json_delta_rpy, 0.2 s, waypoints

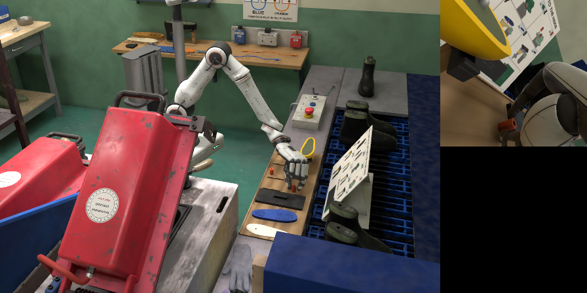R 668 61 757, 23 -45 -86, 95 -7 29, 12, tips 21 43 177, 22 90 178, 9 62 106, -14 57 94, -30 55 85. Base. Camera 1408 -1386 1947, -53 67 -52, 79 61 -3

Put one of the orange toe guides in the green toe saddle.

{"arm": {"position": {"x": 0.1, "y": -0.1, "z": -0.5}, "grip": 0.03, "thumb": {"thumb_x": 0.0, "thumb_y": 5.0, "thumb_z": 0.0}, "index": {"index_x": 0.0, "index_y": -5.0, "index_z": 0.0}, "middle": {"middle_x": -0.1, "middle_y": -0.2, "middle_z": -0.1}, "ring": {"ring_x": 0.0, "ring_y": 0.0, "ring_z": 0.1}, "little": {"little_x": 0.3, "little_y": 0.0, "little_z": 0.1}}, "base": {"forward": 0.1, "left": 0.1, "turn_left": 0.0}}
